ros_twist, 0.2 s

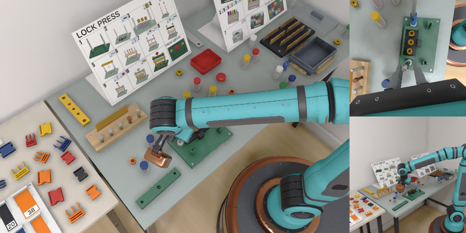R 518 103 97, 0 -34 -94, -100 3 -1, 29. Camera 304 525 949, 26 -47 -84, -88 -48 0

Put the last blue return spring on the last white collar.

twist: {linear: {x: -0.001, y: -0.004, z: 0.157}, angular: {x: 0.01, y: 0.00, z: -0.02}}
gripper: {position: 0.029}
